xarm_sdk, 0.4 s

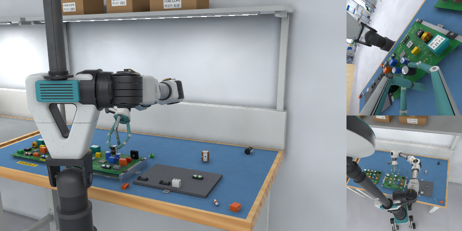R 424 -41 83, -76 11 -64, 63 -8 -77, 50, tips 0 53 154, 19 8 201, -19 8 201. Base. Camera -1045 -452 599, 97 9 -25, 8 -100 -2
arm.set_servo_cartesian([423.7, -41.2, 83.4, -129.4, -0.3, 82.0])
arm.set_gripper_position(244)
arm.move_thumb(0.0, 53.3, 154.0)
arm.move_index(18.7, 7.9, 201.3)
arm.move_middle(-19.3, 7.9, 201.2)
base.move(0.0, 0.0, 0.0)

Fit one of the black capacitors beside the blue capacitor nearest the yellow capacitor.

arm.set_servo_cartesian([424.8, -39.5, 82.2, -128.3, 0.0, 83.0])
arm.set_gripper_position(170)
arm.move_thumb(0.0, 53.3, 153.9)
arm.move_index(9.9, 7.3, 199.3)
arm.move_middle(-10.2, 6.3, 199.0)
